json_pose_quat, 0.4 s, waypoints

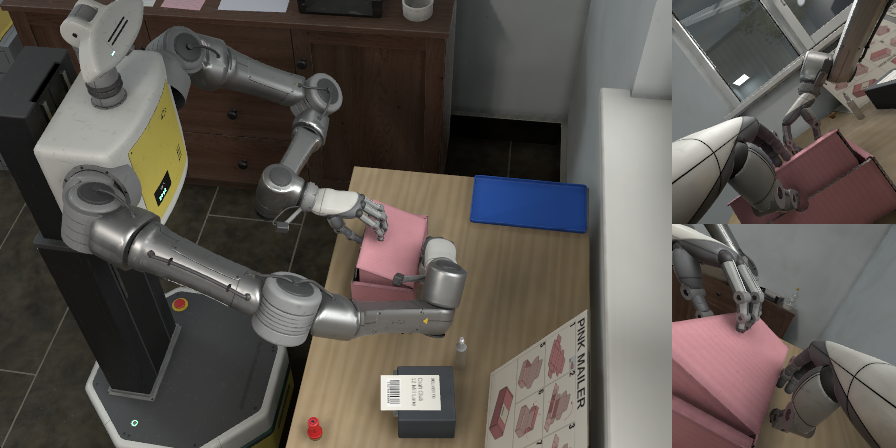R 664 19 799, -19 24 -95, 3 97 24, 30, tips 15 28 134, 25 73 136, 7 74 135, -12 73 131. L 533 55 847, 52 0 -85, -85 -1 -52, 41, tips 14 -22 135, 25 -79 136, 6 -79 135, -11 -79 131. Base. Camera 777 -1094 2259, -17 63 -76, 98 19 -6
{"right": {"position": [0.664, 0.019, 0.799], "rotation": [0.097, -0.002, -0.988, -0.122], "gripper": 0.030, "thumb": [0.015, 0.028, 0.134], "index": [0.025, 0.073, 0.136], "middle": [0.007, 0.074, 0.135], "ring": [-0.012, 0.073, 0.131]}, "left": {"position": [0.533, 0.055, 0.847], "rotation": [0.192, -0.684, 0.678, -0.192], "gripper": 0.041, "thumb": [0.014, -0.022, 0.135], "index": [0.025, -0.079, 0.136], "middle": [0.006, -0.079, 0.135], "ring": [-0.011, -0.079, 0.131]}, "base": [0.000, 0.000, 0.000]}

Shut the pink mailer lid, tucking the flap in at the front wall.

{"right": {"position": [0.671, 0.007, 0.817], "rotation": [0.097, -0.001, -0.988, -0.121], "gripper": 0.016, "index": [0.025, 0.072, 0.136], "middle": [0.007, 0.072, 0.136]}, "left": {"position": [0.523, 0.055, 0.829], "rotation": [0.124, -0.699, 0.693, -0.123], "gripper": 0.039, "thumb": [0.014, -0.022, 0.134]}}
